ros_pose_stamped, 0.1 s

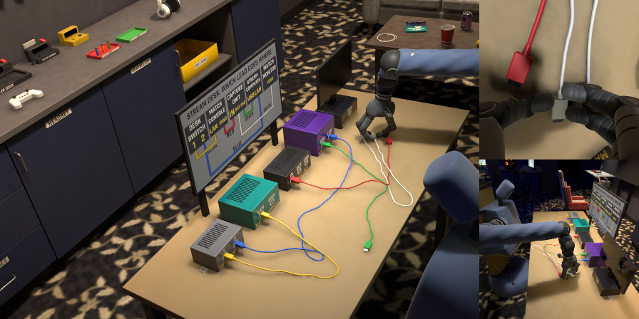R 759 -446 807, 12 13 -98, 51 84 17, 11, tips 0 -18 159, 15 12 160, -15 19 159. Base. Camera -437 959 2022, 69 -44 -57, -61 -78 -13
pose: {position: {x: 0.7593, y: -0.4464, z: 0.8072}, orientation: {x: 0.267, y: 0.960, z: 0.079, w: 0.040}}
gripper: {position: 0.0107}
thumb: {thumb_x: 0.0000, thumb_y: -0.0177, thumb_z: 0.1585}
index: {index_x: 0.0152, index_y: 0.0121, index_z: 0.1601}
middle: {middle_x: -0.0152, middle_y: 0.0190, middle_z: 0.1591}
base: {forward: 0.0000, left: 0.0000, turn_left: 0.000}

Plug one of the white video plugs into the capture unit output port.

pose: {position: {x: 0.7576, y: -0.4384, z: 0.8310}, orientation: {x: 0.259, y: 0.962, z: 0.080, w: 0.039}}
gripper: {position: 0.0000}
thumb: {thumb_x: 0.0000, thumb_y: -0.0027, thumb_z: 0.1492}
index: {index_x: 0.0152, index_y: -0.0005, index_z: 0.1527}
middle: {middle_x: -0.0152, middle_y: 0.0075, middle_z: 0.1543}
